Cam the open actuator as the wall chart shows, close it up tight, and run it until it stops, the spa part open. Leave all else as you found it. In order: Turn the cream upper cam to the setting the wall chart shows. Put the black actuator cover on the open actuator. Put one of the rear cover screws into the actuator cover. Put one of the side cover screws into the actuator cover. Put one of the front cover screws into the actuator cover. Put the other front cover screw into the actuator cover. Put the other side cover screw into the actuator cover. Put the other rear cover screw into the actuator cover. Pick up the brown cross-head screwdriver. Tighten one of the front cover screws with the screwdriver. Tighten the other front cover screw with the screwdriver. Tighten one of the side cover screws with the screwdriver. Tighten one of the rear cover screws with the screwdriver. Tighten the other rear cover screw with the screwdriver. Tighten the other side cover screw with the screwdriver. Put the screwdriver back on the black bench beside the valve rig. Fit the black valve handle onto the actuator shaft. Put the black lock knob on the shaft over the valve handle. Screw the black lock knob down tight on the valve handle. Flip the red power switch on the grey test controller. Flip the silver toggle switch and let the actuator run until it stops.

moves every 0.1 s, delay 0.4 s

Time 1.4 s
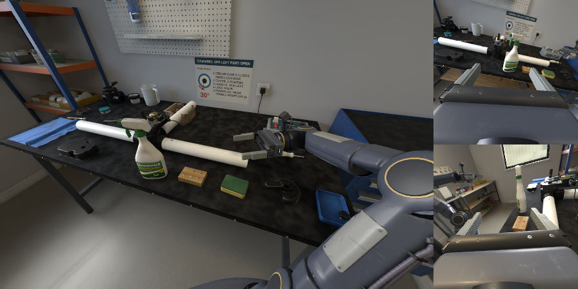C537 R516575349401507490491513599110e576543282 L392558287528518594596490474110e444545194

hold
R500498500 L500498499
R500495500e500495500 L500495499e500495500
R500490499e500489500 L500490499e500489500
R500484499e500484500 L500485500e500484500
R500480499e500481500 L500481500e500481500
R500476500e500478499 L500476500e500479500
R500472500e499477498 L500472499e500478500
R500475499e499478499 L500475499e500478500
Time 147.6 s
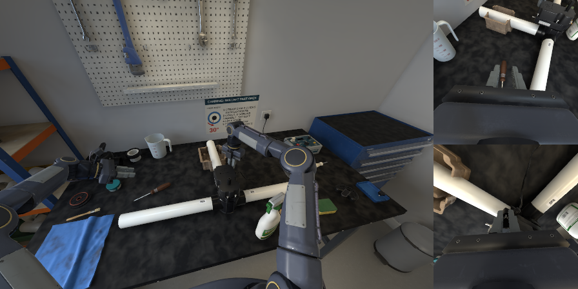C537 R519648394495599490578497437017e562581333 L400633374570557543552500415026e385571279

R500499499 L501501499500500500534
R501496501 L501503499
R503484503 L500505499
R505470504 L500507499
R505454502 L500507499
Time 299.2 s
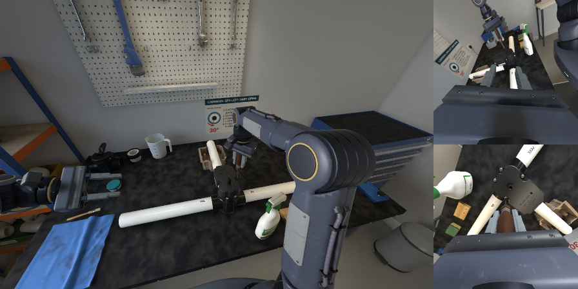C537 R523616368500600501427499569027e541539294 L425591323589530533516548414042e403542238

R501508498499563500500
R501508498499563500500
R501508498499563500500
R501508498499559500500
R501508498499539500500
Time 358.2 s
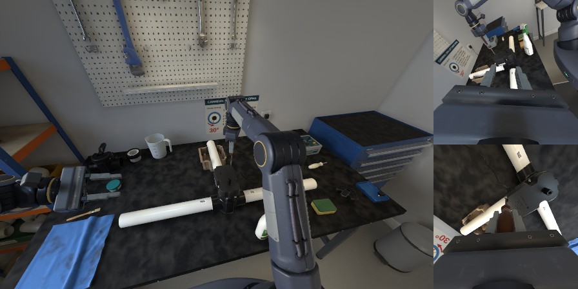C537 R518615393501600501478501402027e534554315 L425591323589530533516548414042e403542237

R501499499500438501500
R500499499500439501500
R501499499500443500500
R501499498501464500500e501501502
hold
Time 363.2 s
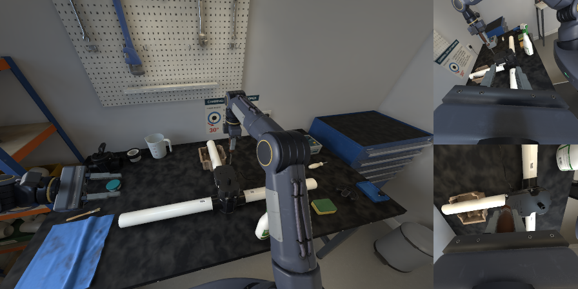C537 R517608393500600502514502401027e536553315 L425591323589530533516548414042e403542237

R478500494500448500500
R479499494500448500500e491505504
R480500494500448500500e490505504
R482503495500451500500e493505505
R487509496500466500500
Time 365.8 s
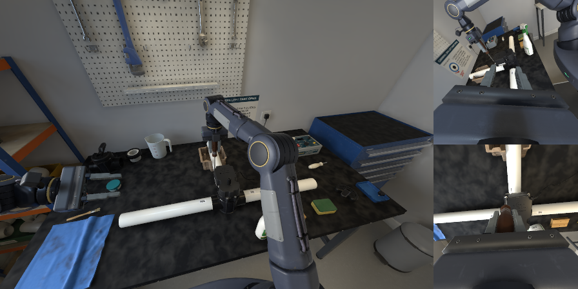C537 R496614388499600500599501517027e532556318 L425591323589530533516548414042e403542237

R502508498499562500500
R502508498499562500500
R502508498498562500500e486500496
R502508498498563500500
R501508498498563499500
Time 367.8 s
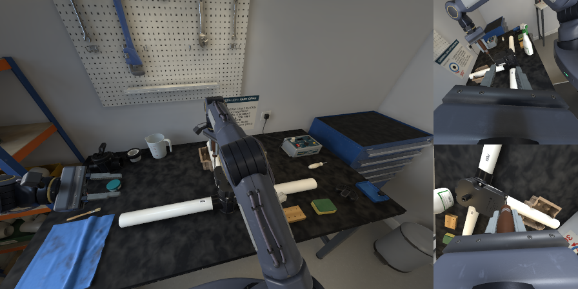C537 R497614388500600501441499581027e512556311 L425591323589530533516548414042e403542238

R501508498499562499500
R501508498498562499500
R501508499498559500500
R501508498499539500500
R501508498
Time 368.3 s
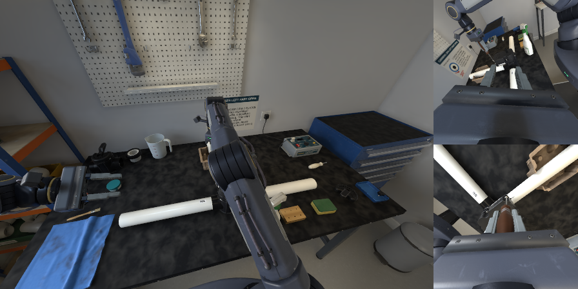C537 R497615388499600501546500589027e506559310 L425591323589530533516548414042e403542238

hold
hold
R502501500
R501496500498496500500
R501495500499475500500
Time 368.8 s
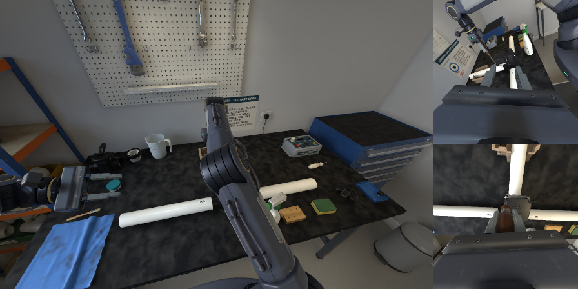C537 R496615388499600501595500532027e503560310 L425591323589530533516548414042e403542238

R501495498500453500500e505498502
R502497498501442500500
R501499499500440500500
R502499499500440500500
R502499499500439500500
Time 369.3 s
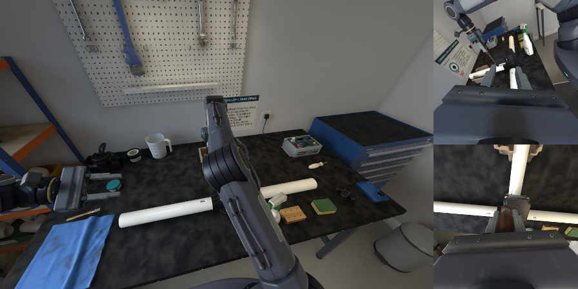C537 R496614388499600499585501553027e505560311 L425591323589530533516548414042e403542237

R502499499500440500500
R501499499500440500500
R501499499500440501500e507499503
R501500499500440500500
R502499500500439500500
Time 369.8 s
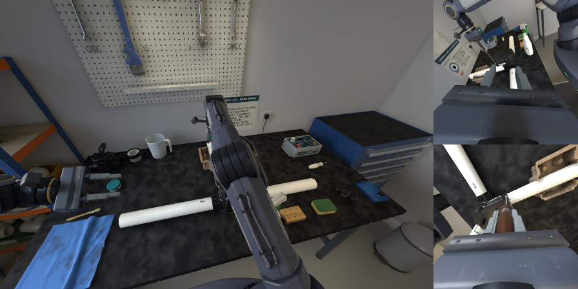C537 R496613388501600499492501600027e510558311 L425591323589530533516548414042e403542237

R502499500500440500500
R502499499500440500500
R501500499500440500500
R501499499500440500500
R500499499500439500500
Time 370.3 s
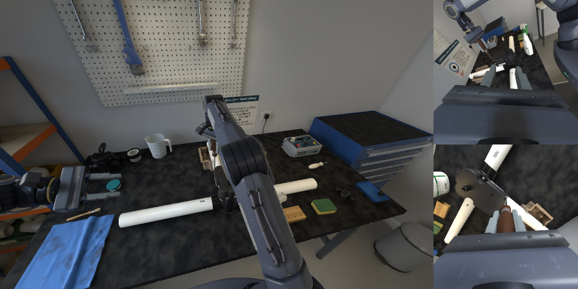C537 R496613388501600500412501548027e514556312 L425591323589530533516548414042e403542237

R501499499500440500500e507499503
R501499499500440500500
R501500499500439500500
R501500499500440500500
R501499499500439500500
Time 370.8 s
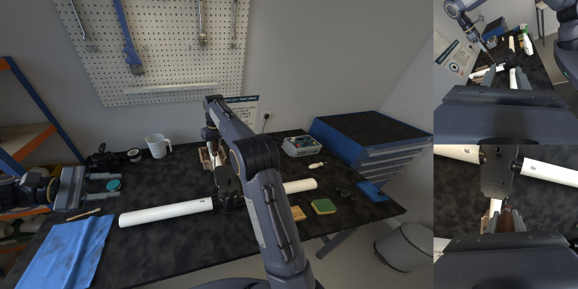C537 R497613389501600500417501444027e520555313 L425591323589530533516548414042e403542237

R501498499500440500500
R501499499500439501500
R500499499500439501500
R501500499500440500500e505502503
R501499498501439500500
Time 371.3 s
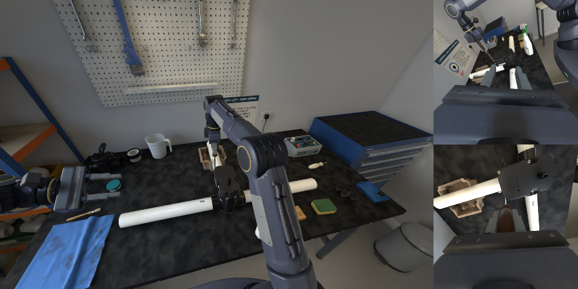C537 R496613389500600500523500403027e526555315 L425591323589530533516548414042e403542237

R501499498500440500500
R501499499500444500500
R501500499500464500500
R501499499500486501500
hold
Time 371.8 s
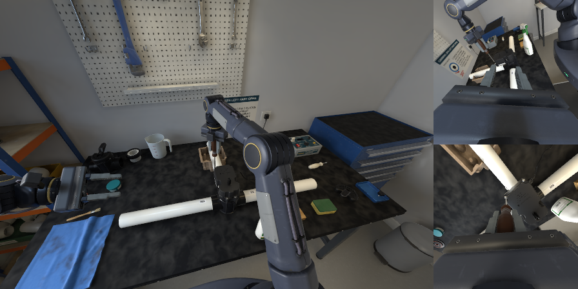C537 R496614388500600500597501476027e530556317 L425591323589530533516548414042e403542237

R501499499
R501500499
R501504499
R501508498500504499500
R501509498500524499500
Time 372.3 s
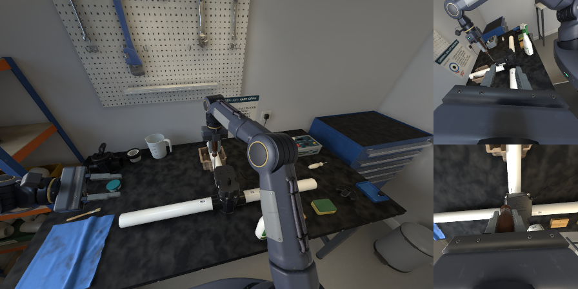C537 R496613388499600499598501519027e531556318 L425591323589530533516548414042e403542237

R501508498500547499500
R502509499499560500500
R502509499499562500500
R502509499499564500500e487501496
R501509498499563499500e485501496
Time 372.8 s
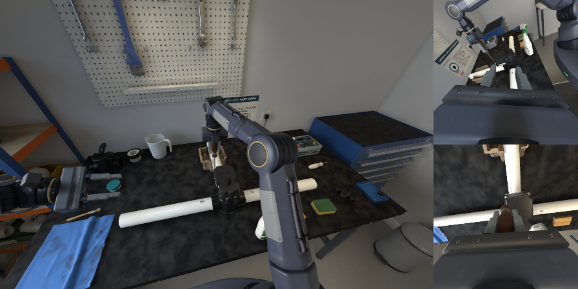C537 R496615389499600500600501507027e531556318 L425591323589530533516548414042e403542238

R501509498498562499500e487501497
R502509498498563500500e488500497
R502509498498563500500e488502496
R502509497498562500500
R501509497498563499500
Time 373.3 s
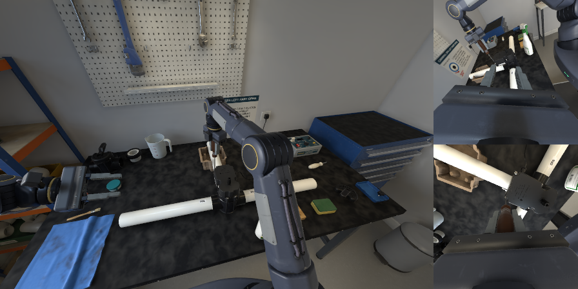C537 R496615389499600501554502416027e526555315 L425591323589530533516548414042e403542238

R501509497498563500500
R502509498498563500500
R502509498498563500500
R501509498498563500500
R501509497498564500500
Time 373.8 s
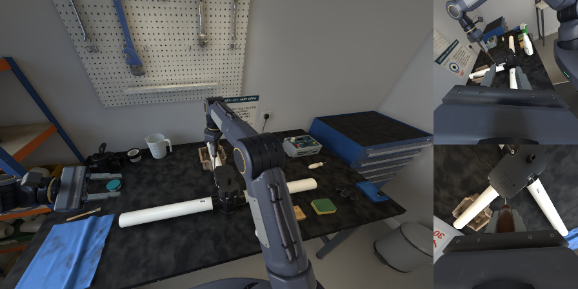C537 R496615389500600502440501420027e520554313 L425591323589530533516548414042e403542238

R501509497499563500500e484505497
R501509497499562500500e484505498
R501509498498561500500e486506499
R502509498498563501500e487506500
R501509498498563500500
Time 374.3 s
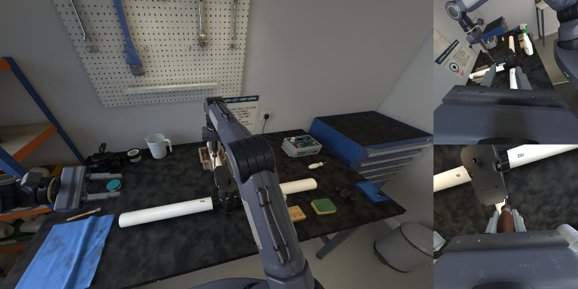C537 R496615389500600501402500519027e514555312 L425591323589530533516548414042e403543238

R501509498499563500500
R501509498499562500500
R501509498499563500500
R501509498498562500500
R501509498498563500500
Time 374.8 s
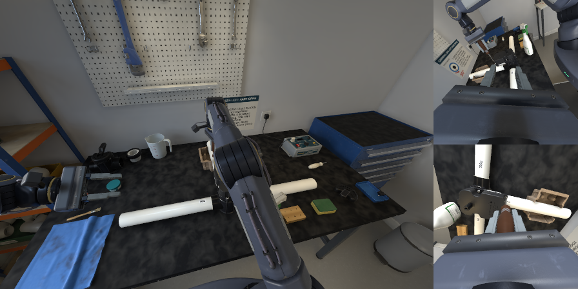C537 R496615389500600501472499596027e508558311 L425591323589530533516548414042e403542238

R502509498498563500500e485511500
R502509498499559500500
R501509498499538500500
R501509498498517500500
hold
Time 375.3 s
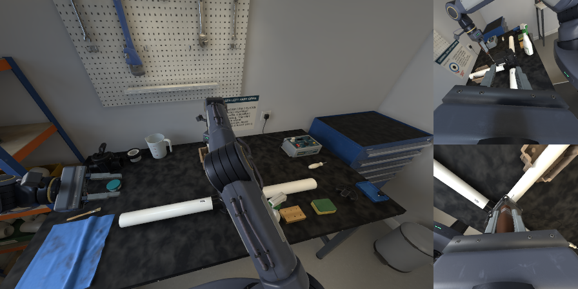C537 R496615389500600501564499577027e504560310 L425591323589530533516548414042e403542238

hold
R501502499499500500500
R501496500499496500500
R501495500499476500500
R501495499500453500500
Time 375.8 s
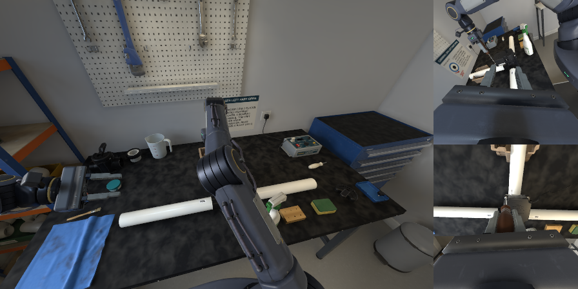C537 R496615389500600501595500531027e501562310 L425591323589530533516548414042e403542238

R501498498500442500500
R501499498500439500500
R502500499500440500500e507497502
R502499499500439501500
R502499499500439501500
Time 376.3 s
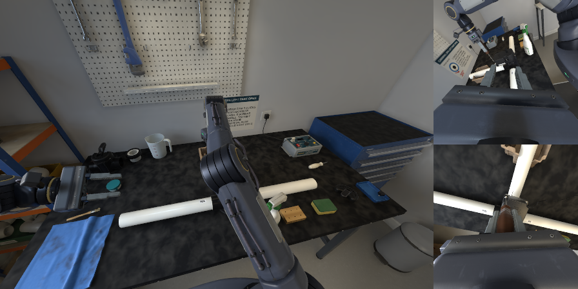C537 R496614388500600500572500569027e505560310 L425591323589530533516548414042e403542237

R501499499500439500500
R501499499500440500500
R501499499500440500500
R502499499500440500500e507498502
R502499499500440500500
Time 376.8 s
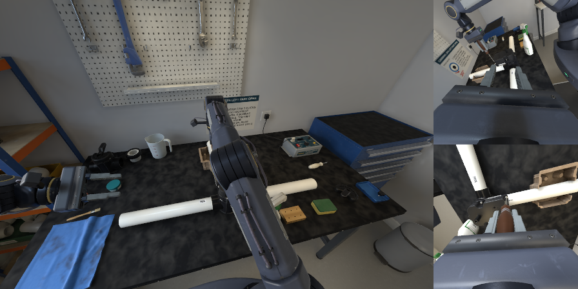C537 R496614388500600499482500598027e509558311 L425591323589530533516548414042e403542237

R501500499500439500500
R501500499500439500500
R501499499500440500500
R502499499500439501500
R501499499500439501500e508501503
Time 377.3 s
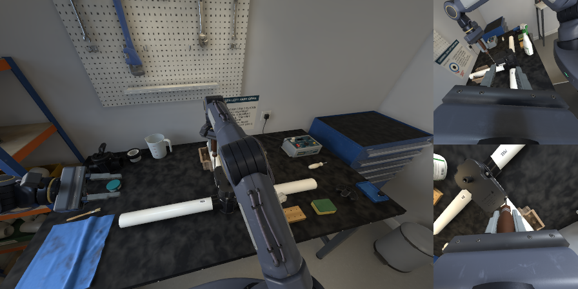C537 R496614388501600499402501518027e515556312 L425591323589530533516548414042e403542237

R501499500500439500500
R500499499501438500500
R501499499501439500500
R502499499500439500500
R501499499500439500500
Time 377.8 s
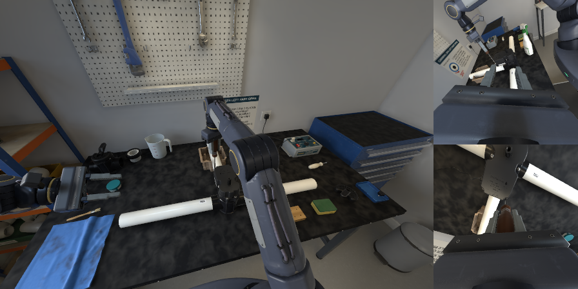C537 R496614388500600500430500428027e519555313 L425591323589530533516548414042e403542237

R501499499500439500500
R501499499500440500500
R501499499500440500500e506501504
R501500499500439500500
R500500499500439500500
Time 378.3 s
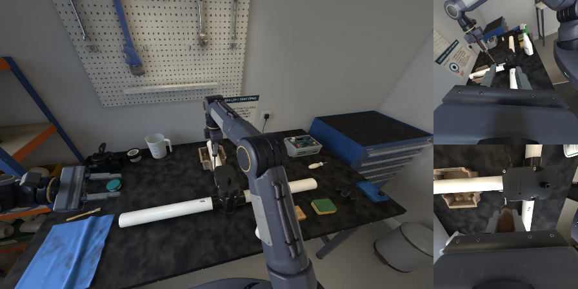C537 R496614388500600500544500410027e525555315 L425591323589530533516548414042e403542237

R501500499500444501500
R501499499500463501500
hold
hold
R501499499500500500500
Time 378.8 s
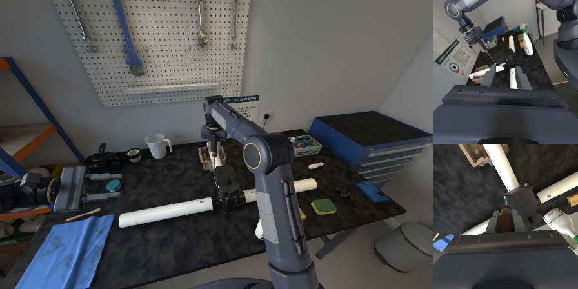C537 R496614389500600500600500497027e530556317 L425591323589530533516548414042e403542237

hold
R501500499
R501503498
R501507498500503500500
R502508499500523500500
R502508499500547500500
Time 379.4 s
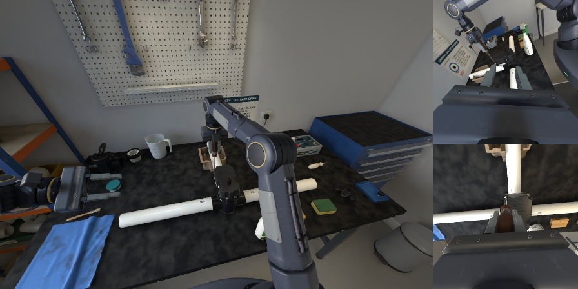C537 R496614388500600500598500519027e530556318 L425591323589530533516548414042e403542237

R501508499500560500500e488500496
R501508499499562499500e486501496
R501508499499563499500e487501497
R502508498499564500500e489500497
R502508498499562500500e489501497
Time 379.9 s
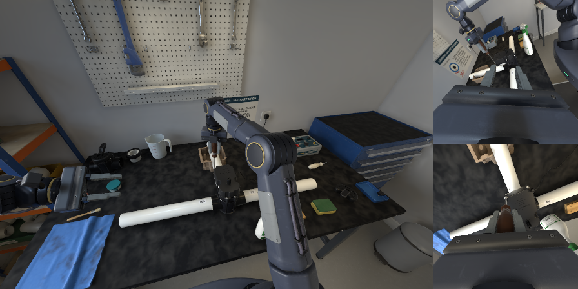C537 R496615389499600501597501477027e530555317 L425591323589530533516548414042e403542238

R502508498499562500500e488501497
R502508498498562500500
R502508498498564500500
R501508497498563499500
R501508497498563499500
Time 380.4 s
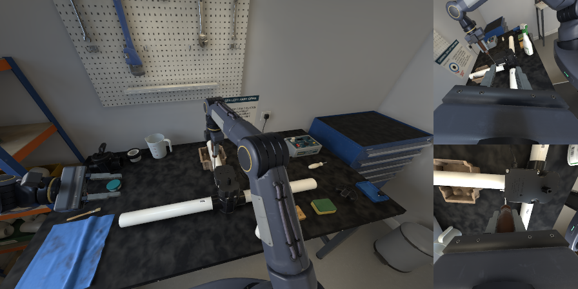C537 R496615389500600501513501401027e523554314 L425591323589530533516548414042e403542238

R501508497498563500500
R502508497498562500500e486505498
R501508498498563500500e484506498
R501508498498562500500
R501508498498562500500
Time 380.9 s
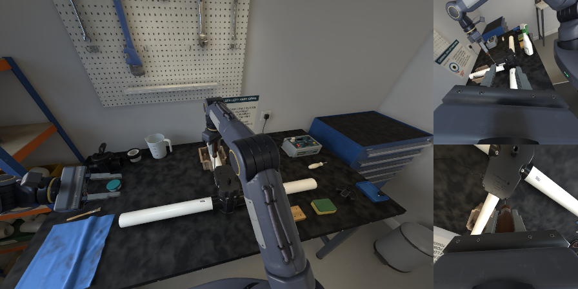C537 R496615389500600501423501436027e519555313 L425591323589530533516548414042e403542238

R501508498499563500500
R501508498499564500500
R501508498499562500500
R502508498499563500500e485508499
R502508498499563500500e485508499
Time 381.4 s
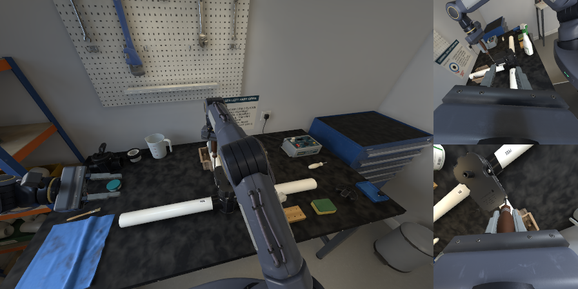C537 R496615389500600501408499539027e513556311 L425591323589530533516548414042e403542238

R501508498499563500500e486508500
R501508498498562500500e486509500
R502508498498562500500
R501508498499562500500
R501508498499562500500
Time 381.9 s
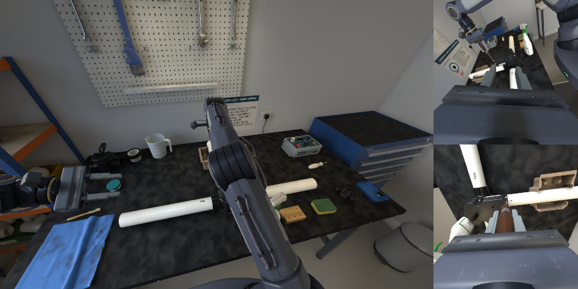C537 R496615388500600501494499600027e507558310 L425591323589530533516548414042e403542238

R501508498498559500500
R502508498498539500500
hold
hold
hold
